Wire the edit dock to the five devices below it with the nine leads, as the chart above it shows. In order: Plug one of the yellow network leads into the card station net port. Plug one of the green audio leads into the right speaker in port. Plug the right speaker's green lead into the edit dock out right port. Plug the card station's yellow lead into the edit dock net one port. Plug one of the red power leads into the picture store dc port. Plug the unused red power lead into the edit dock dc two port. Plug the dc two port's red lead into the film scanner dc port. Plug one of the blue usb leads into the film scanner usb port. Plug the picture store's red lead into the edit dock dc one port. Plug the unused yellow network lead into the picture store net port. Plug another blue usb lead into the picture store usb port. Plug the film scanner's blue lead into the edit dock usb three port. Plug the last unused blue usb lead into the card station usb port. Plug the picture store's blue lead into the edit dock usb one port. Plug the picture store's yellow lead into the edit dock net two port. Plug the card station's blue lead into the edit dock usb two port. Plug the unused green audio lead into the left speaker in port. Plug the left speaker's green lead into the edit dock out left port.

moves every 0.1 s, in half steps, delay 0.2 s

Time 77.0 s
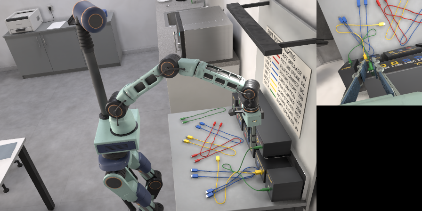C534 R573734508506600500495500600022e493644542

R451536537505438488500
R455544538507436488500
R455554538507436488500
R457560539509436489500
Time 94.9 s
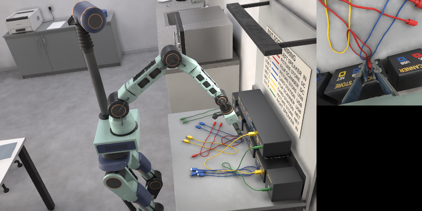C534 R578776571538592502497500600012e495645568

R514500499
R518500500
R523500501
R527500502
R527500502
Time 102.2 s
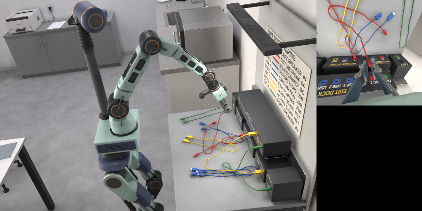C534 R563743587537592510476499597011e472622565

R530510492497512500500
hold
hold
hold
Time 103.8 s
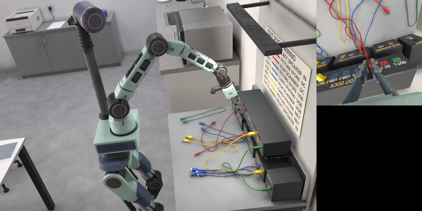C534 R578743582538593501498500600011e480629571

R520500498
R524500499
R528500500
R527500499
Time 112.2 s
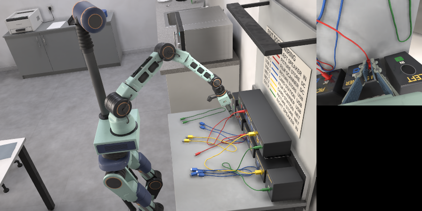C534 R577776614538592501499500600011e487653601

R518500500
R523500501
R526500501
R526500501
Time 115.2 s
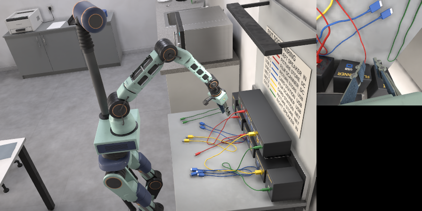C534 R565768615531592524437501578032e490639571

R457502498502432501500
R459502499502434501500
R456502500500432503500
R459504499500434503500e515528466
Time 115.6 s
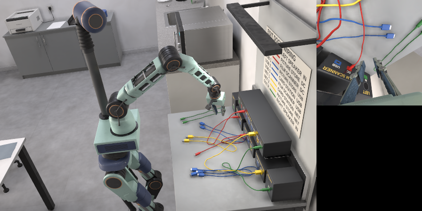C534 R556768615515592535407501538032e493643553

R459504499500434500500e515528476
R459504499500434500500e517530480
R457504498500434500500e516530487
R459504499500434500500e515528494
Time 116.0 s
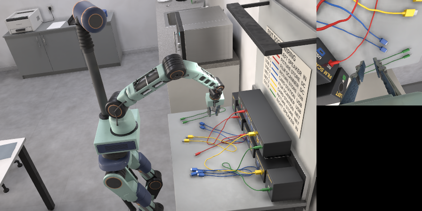C534 R546769615496593537401500488032e497649545

R460504498500436500500e514524502
R466502497500444500500
R470502498500454500500
R483502499499476502500
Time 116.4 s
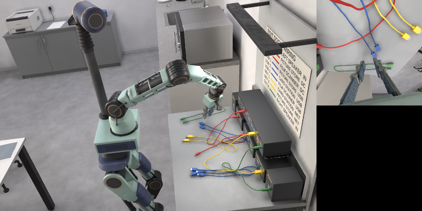C534 R537769614479593531419501442032e500654543

R494500501499492502500
hold
hold
R492518509500500500496
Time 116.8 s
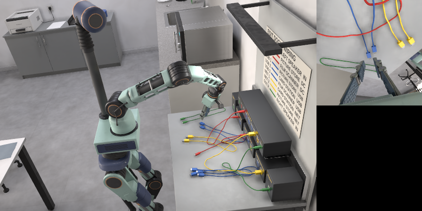C534 R533770614472593525433500426032e501656544

R483536517500498500500
R481544520
R486542514
R494538508
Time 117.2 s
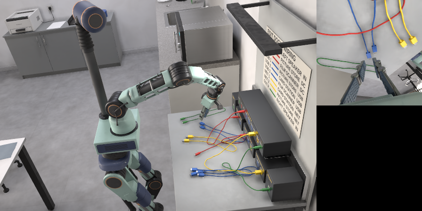C534 R532773616472593525434500425028e502658546

R502536501
R514526496
R520516491500500500472
R510508488
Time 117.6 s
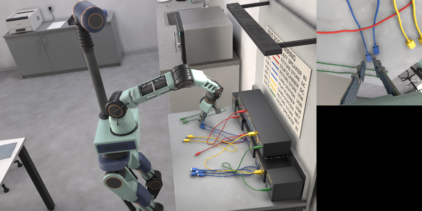C534 R530782618472593524434500425028e505663548

R500506484
hold
hold
hold
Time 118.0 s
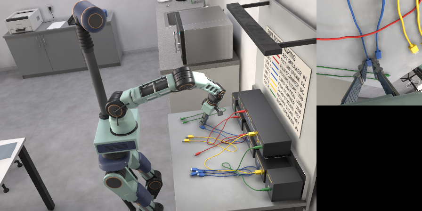C534 R532784616472593525434500425017e505665547

R498476496
R498448496500502500500
R505434497500514500500
R512444495500528500500
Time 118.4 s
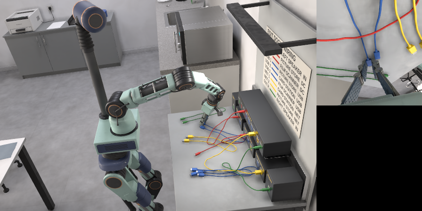C534 R532782615472593525434500425017e505664547

R525466492500546500500
R530486489502560501500
R533494486502568501500
R533496486502568501500
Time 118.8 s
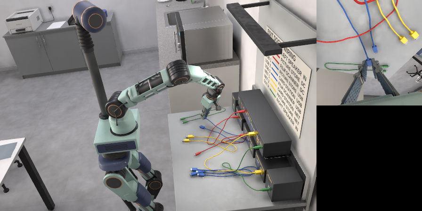C534 R535771614478593530420500440017e500654543

R533496486500568500500
R533496486500568500500
R531496487500566500500
R533496486500566500500
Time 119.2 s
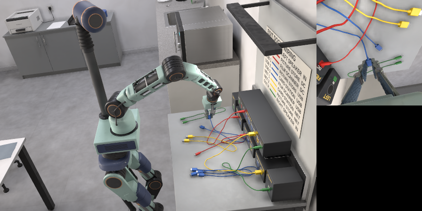C534 R542770611496592538401500488017e495647542

R533496486500568500500
R533496486500566500500
R533496486498566499500
R531498484497568500500
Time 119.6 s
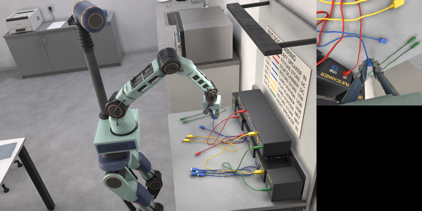C534 R549769608515592536408500539017e491640548

R531500484497568500500
R531500484499568502500
R531500484498568499500
R531500484498566499500
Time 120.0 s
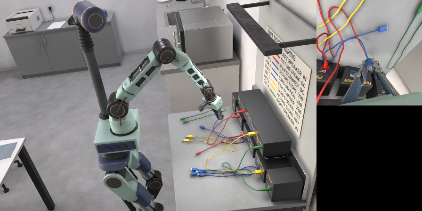C534 R555768605529592526434500575017e487635564

R530508486498564499500
R530518489498556499500
R536528494498534499500
R541532498
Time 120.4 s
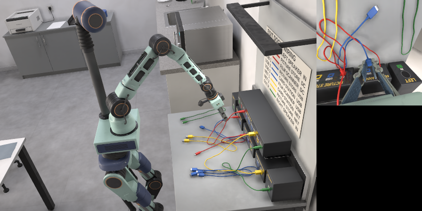C534 R562768602538592509478499598017e482636586

R527522499
R508508499
hold
hold
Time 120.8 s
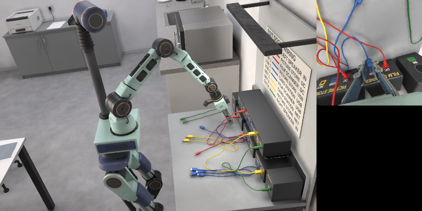C534 R570774600539592501499500600017e485644594

R513502500
R526504501499500502500
R530506499
R527504499
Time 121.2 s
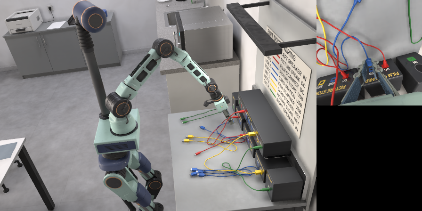C534 R571774600539592501499499600017e486645594

R518506500
R513506500
R516504500
R518502500
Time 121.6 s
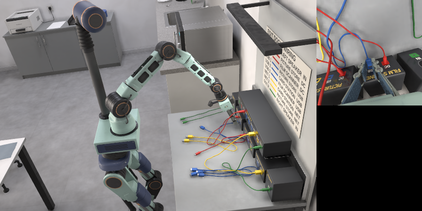C534 R577776600538592500499500600017e489649594

R516502500
R514502502500500497500
R513502500
hold
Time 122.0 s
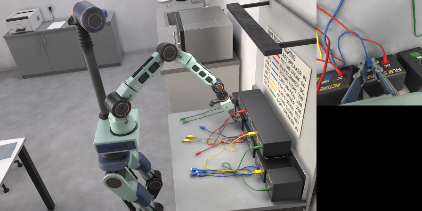C534 R578776600538593500499500600017e490650594

hold
R520502501
R527502502
R527502502
hold
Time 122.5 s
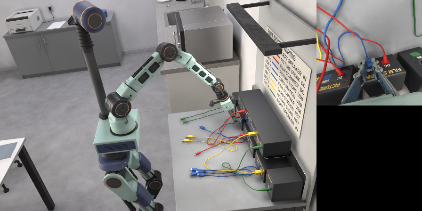C534 R579776600538593500499500600017e490650594

R512502502
R504502501
R500502500
R497500500
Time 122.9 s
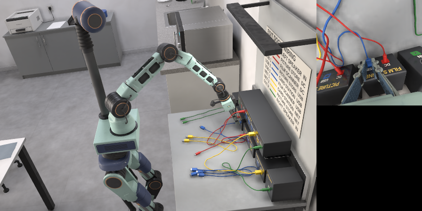C534 R580776600538593500499501600017e490651594

hold
hold
R500500500500502500510
hold
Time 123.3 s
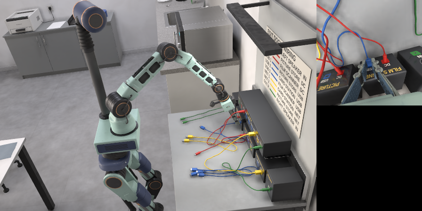C534 R580776600539592500499500600017e490650594

R502500501500500500500
hold
hold
hold
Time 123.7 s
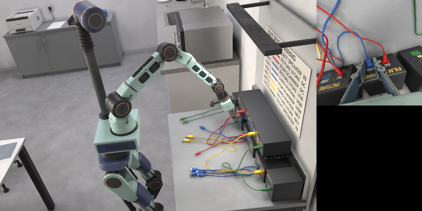C534 R580776600539592500499500600027e490650594

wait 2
R491476498500502500500
R483450496500506500500
R475428490500518500500
R471418481499530502500
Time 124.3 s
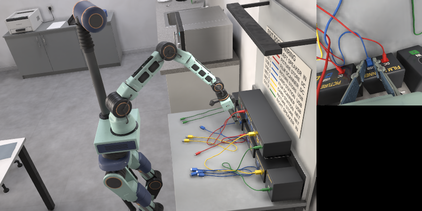C534 R579772600539592500500500600027e489649594

R469410474499540502500
R467406470499546502500
R464408468499550502500
R460416464499554502500
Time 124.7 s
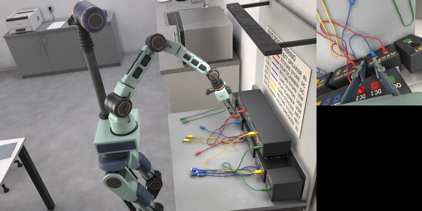C534 R573757597538592492520500598027e477639599

R455442460499560502500e454500543
R453472456499566502500e469516547
R452500457499568502500
R453516456497566500500
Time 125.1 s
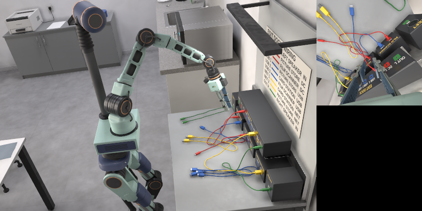C534 R563739588531592477561499579027e464634606

R452524457497566500500
R451526459499566502500
R452528457500564503500
R452530457499564502500
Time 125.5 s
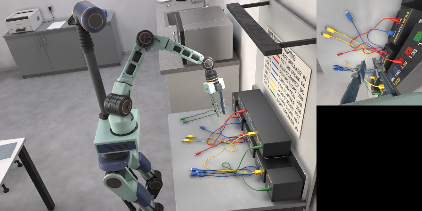C534 R552742578516592465592499539027e462639614

R451534456499566502500
R451538459500564500500
R452542457500564500500
R452544460500564500500
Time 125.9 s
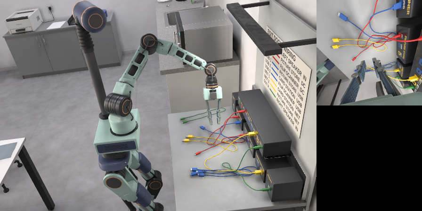C534 R542749569497592462600500491027e467647618

R452544460502564501500
R451546459502566501500e539536491
R452546460500564500500
R454544462500562500500
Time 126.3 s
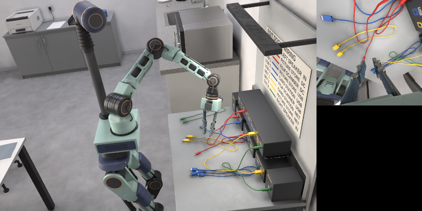C534 R531759560479593469583500445027e474654617

R459538465500554500500
R468530473500542500500
R480516486500524500500
R495504496500508500500
